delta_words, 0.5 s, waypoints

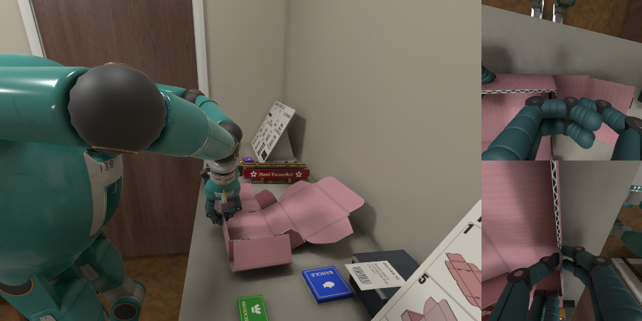R -58 378 600, -6 95 30, -98 0 -19, 0, tips 0 -8 144, 12 6 146, -12 6 145. L -47 389 701, -5 99 16, -18 -17 97, 0, tips 0 31 129, 12 24 90, -12 22 92. Base. Camera 425, -1 33 94, 100 2 0

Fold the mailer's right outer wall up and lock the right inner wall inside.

R down 6 away 1 tipaway 0t500525483i500477487m500479488 L right 64 up 35 away 16 tipaway 2 tipright 5t500500500i500498507m500499502 B500500500
